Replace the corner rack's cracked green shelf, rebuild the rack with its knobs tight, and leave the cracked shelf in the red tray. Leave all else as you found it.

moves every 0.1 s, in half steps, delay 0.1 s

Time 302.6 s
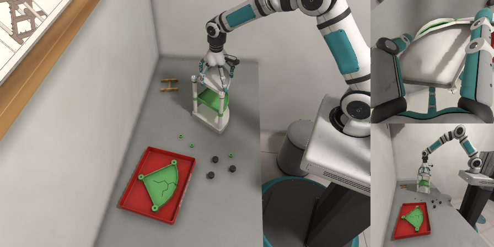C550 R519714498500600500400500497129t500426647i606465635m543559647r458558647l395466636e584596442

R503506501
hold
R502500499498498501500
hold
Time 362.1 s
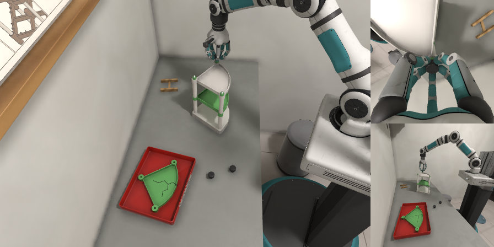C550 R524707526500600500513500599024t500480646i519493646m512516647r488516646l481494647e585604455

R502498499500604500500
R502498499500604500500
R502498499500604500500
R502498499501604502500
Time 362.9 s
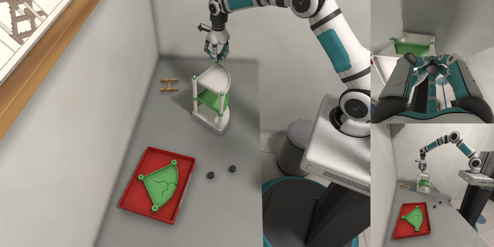C550 R523707526500600500599500488024t500480646i519494646m512516647r488516646l481494647e585604455

R502498499500544500500
hold
hold
Rt500507497i491504495m492491495r506491495l512503495
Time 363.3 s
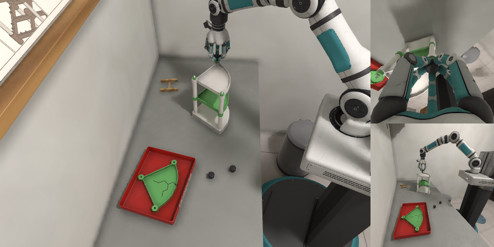C550 R523707526500600500592500460024t500480646i519494646m512516647r488516646l481494647e585605455

Rt500503499i496501498m497497498r502497498l504501498
R502498499500498500500t500499500i501500500m500501500r500501500l499500500
R502498499500490500500
R502498499500456500500t500499500i501500500m501500500r499500500
R502498499500418500500t500499500m501500500r499500500l499500500
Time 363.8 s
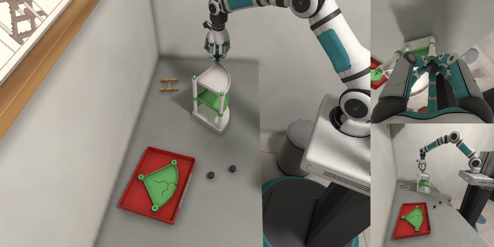C550 R523707526500600500594500467028t500479646i520494646m513518647r487518647l479493647e585605455

R502498499500400500500t500497500i502499500m502502500r499502500l498499500
R502500499500396500500t500496499i503498499m502503499r498503499l496499499
R502498499500396500500t500498500i503499500l497499500
R502498499500396500500t500499500r499502500l497499500
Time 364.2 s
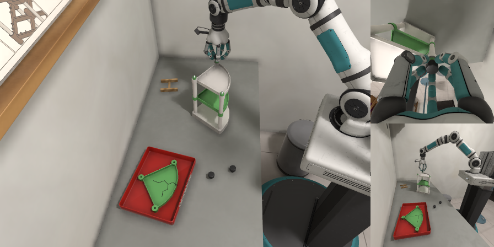C550 R523707526501600500592499539033t500475646i522492646m514519646r485519646l477493647e584605455

R502498499500396500500
R502498499500396500500t500499501i501500501
R502498499500398500500
R502498499498398501500t500499500
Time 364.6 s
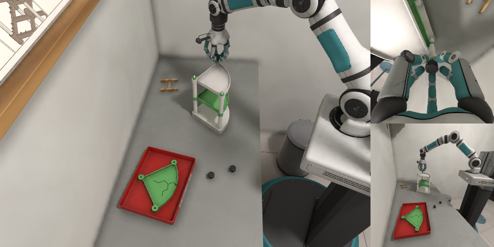C550 R523707527500600501547499588035t500475646i524492646m515520646r485521646l475492647e585604455

R504498498498396501500
R504498498500396500500
R502498499500396500500
R502498499500396500500
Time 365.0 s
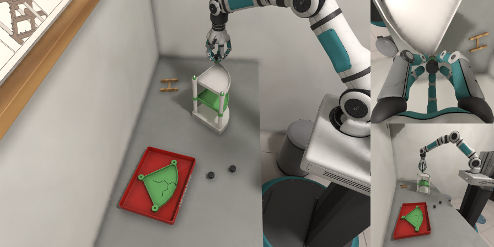C550 R524707526500600500462500593036t500474646i525492647m515521646r485521646l475492647e585604455

R502498499500396500500
R502498499500396500500
R502498499500396500500
R502498499500398500500
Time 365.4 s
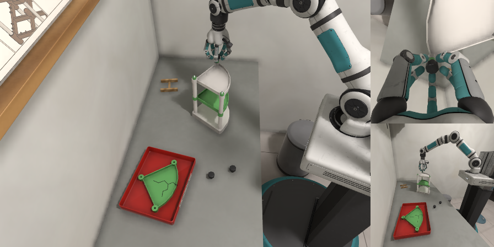C550 R523707526500600500412500548036t500474646i525492647m515521646r485521646l475492647e585604455

R502498499500398500500
R502498499500396500500
R502498499500396500500
R502498499500396500500
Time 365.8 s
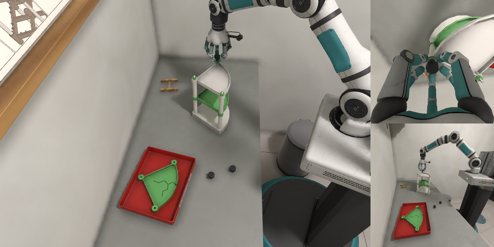C550 R523707526500600500407500464036t500474646i525492647m515521646r485521646l475492647e585605455

R502498499500396500500
R502498499500396500500
R502498499500396500500
R502498499500396500500
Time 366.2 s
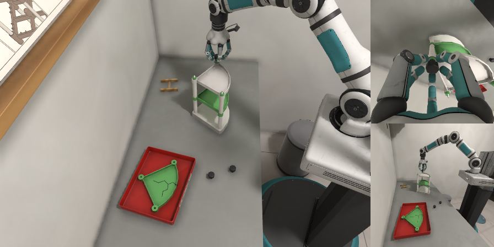C550 R524707526500600499460500409036t500474646i525492647m515521646r485521646l475492647e585605455

R502498499501398502500
R502498499501416502500
R502498499500456500500
hold
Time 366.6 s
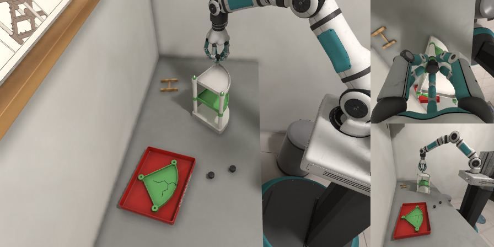C550 R523707527500600500521500402036t500474646i525492647m515521646r485521646l475492647e585605455

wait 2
Rt500503500i496501499m499498500r502498500l504501499
Rt500504500i494502499m497497500r503496500l505502499
R502498499500502500500t500504500i495502500l505502500
R502498499500508500500t500504500i496501500m497497500r503496500l504501500
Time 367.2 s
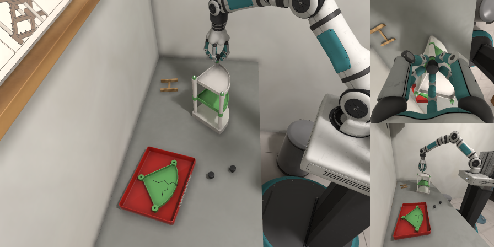C550 R523707526500600500526500403032t500476646i522493646m514519646r486519647l477493646e584605455

R502498499500544500500t500504500i500499500m498496500r503496500l504501500
R502498499500582500500t500501500i498501499m500499500r501498499l502500499
R502498499500600500500t500503498i492503496m496495497r504494496l507502497
R502498499500604500500t500507496i487505493m492492494r506490493l511503494
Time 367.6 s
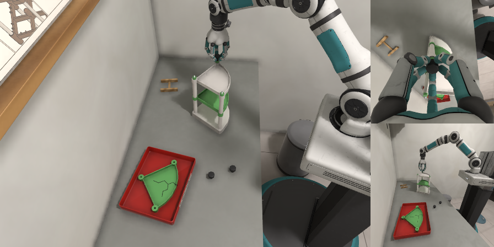C550 R523707526500600499494500400027t500479647i520493647m513517647r488518647l480494647e584605455

R502498499501604502500t500509495i485506492m491490493r507488493l513504493
R502498499501604502500
R502496499500604500500
R502496499500604500500i487506493
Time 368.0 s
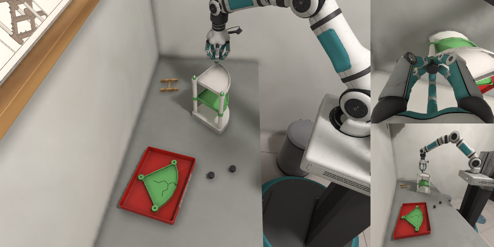C550 R524707526499600500426499433025t500480646i519493646m512516646r488517646l481494646e585604455

R502496499500604500500
R502496499500604500500
R502496499500604500500
R502496499500604500500
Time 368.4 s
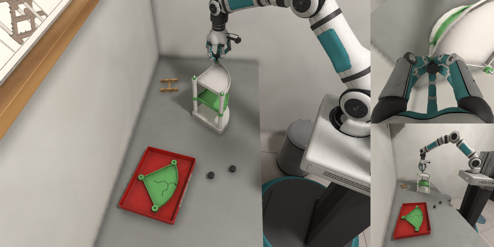C550 R524707526500600500400500505025t500480646i519494646m512516646r488516646l481494646e585604455

R502496499500604500500
R502496499500604500500
R502496499500604500500
R502496499500604500500
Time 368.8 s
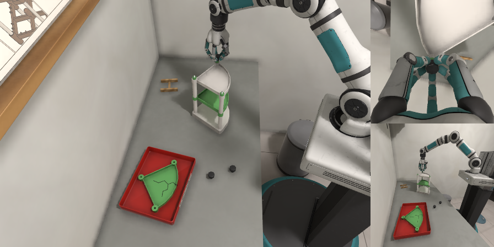C550 R524707526500600500425500567024t500480646i519494646m512516646r488516646l481494646e585604455

R502496499500604500500
R502496499500604500500
R502496499501604502500
R502496499503604501500
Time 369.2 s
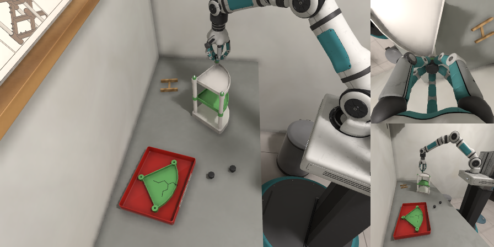C550 R524707526500600500494500600024t500480646i519494646m512516646r488516646l481494646e585604455

R502496499500604500500
R502496499500604500500
R503496501500604500500
R502496499500604500500
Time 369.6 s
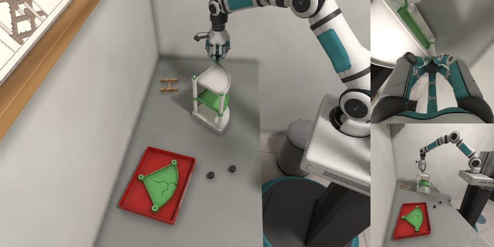C550 R523707526500600500573500569024t500480646i519494646m512516646r488516646l481494646e585604455

R502496499500604500500
R502496499500602500500
R502496499500602500500
R502496499500584500500i487505493r508490493
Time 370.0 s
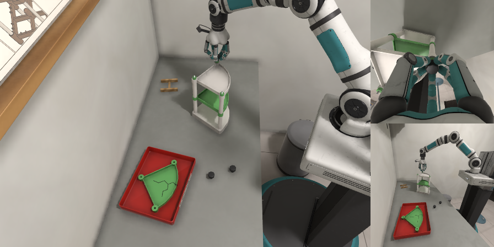C550 R523707526501600500600500508024t500480646i519494646m512516646r488516646l481494646e584605455

R502496499502544499500
hold
R502496499501502502500t500504498i491504496m495494496r505493496l509502496
hold
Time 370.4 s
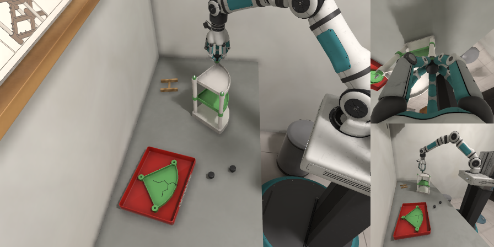C550 R523708526501600500592499461024t500480646i519494646m512516646r488517646l481494646e584605455

R502496499500500500500
Rt500503499i495502498m497496498r503496498l505501498
Rt500501500i499500500m500499500r501500500l501500500
R502496499500498500500t500499500i501500500m500501500r500501500l499500500
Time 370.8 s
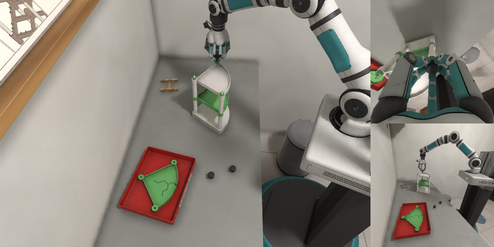C550 R523707526500600500592500460025t500480646i519494647m512517646r488517646l481494646e584605455

hold
R502498499500480500500t500499499i501500499m500501499r500500499l499500499
R502498499500440500500m501501499r499501499
R502498499500408500500t500497500i503499500m502502500r498503500l497499500
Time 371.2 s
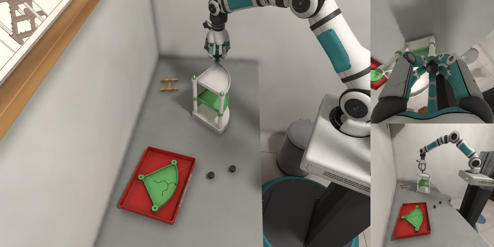C550 R523707526501600500593499462028t500478646i520493647m513518646r487518647l479493647e584605455

R502498499500398500500r498503500
R504498498500396500500i503499500l497499500
R504498498500396500500t500499500i502499500
R502498499500396500500t500499500m501501500
